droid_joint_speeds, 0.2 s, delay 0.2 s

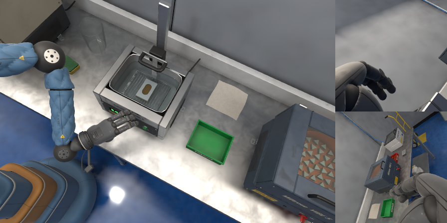R joints 71 43 -29 108 -82 72 -87, 460 -113 670, -22 95 -21, 93 13 -35, 96, tips 17 -13 122, 29 106 124, 6 107 125, -18 107 121. L joints 50 57 -97 106 -24 -115 112, 445 482 243, 35 76 -55, -42 -40 -81, 62, tips 17 -8 123, 27 -86 125, 6 -86 124, -16 -87 121. Torso joints 583. Camera 629 304 969, -10 38 -92, 89 45 8

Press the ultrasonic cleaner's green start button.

[0.00, 0.00, 0.00, 0.00, 0.00, 0.00, 0.00, 0.00, 0.000, 0.000, 0.000, 0.000, 0.000, 0.000, 0.000, 0.000, 0.000, 0.000, 0.000, 0.000, -0.19, -0.48, -0.18, -0.88, -0.02, 0.34, 0.32, 0.36, 0.000, 0.000, 0.000, 0.000, 0.000, 0.000, 0.000, 0.000, 0.000, 0.000, 0.000, 0.000, 0.000]
